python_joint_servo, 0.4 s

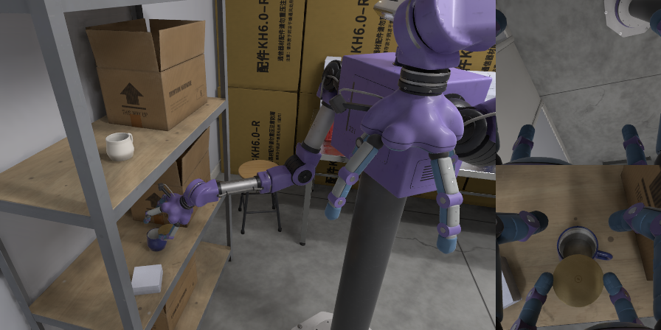R joints 13 4 77 -11 -64 -161, 709 -405 145, 57 -44 -69, -82 -27 -51, 101, tips 0 -60 179, 60 0 179, 0 61 179, -61 -1 179. L joints 24 135 129 -72 102 -95, 329 363 694, 0 0 -100, 0 -100 0, 195, tips 0 110 179, 110 0 179, 0 -110 179, -110 0 179. Camera 689 711 1001, -27 -83 -49, -95 31 0
right.servo_j([0.234, 0.062, 1.338, -0.187, -1.118, -2.811])
right.gripper.move(0.101)
right.move_thumb(0.000, -0.060, 0.179)
right.move_index(0.060, 0.000, 0.179)
right.move_middle(0.000, 0.061, 0.179)
right.move_ring(-0.061, -0.001, 0.179)
left.servo_j([0.420, 2.353, 2.251, -1.265, 1.789, -1.664])
left.gripper.move(0.195)
left.move_thumb(0.000, 0.110, 0.179)
left.move_index(0.110, 0.000, 0.179)
left.move_middle(0.000, -0.110, 0.179)
left.move_ring(-0.110, 0.000, 0.179)

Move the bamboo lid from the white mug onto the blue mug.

right.servo_j([0.263, 0.074, 1.294, -0.183, -1.096, -2.815])
right.gripper.move(0.086)
right.move_middle(-0.009, 0.047, 0.176)
right.move_ring(-0.048, 0.009, 0.176)
left.servo_j([0.418, 2.356, 2.250, -1.262, 1.787, -1.665])
